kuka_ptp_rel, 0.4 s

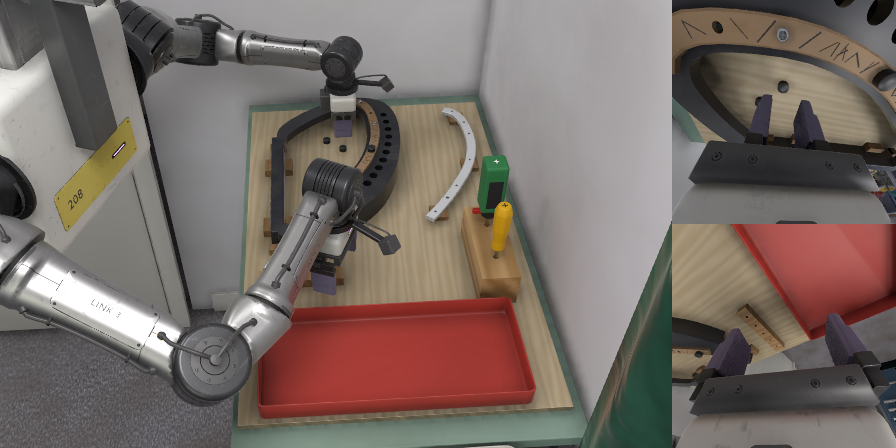R joints 61 3 -72 94 61 -106 83, 440 88 167, 0 0 -100, 0 -100 0, 94. L joints -29 55 27 110 59 -94 24, 291 568 81, 0 0 -100, 38 -93 0, 30. Torso joints 360. Base. Camera 738 -718 1084, -25 68 -69, 95 33 -2

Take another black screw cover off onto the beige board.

R: PTP_REL {A1 -0.04, A2 -0.04, A3 -0.02, A4 0.04, A5 0.00, A6 0.00, A7 0.07}
L: PTP_REL {A1 15.14, A2 4.39, A3 -14.30, A4 -0.47, A5 1.54, A6 -2.70, A7 8.50}
L: GRIP(33.9)
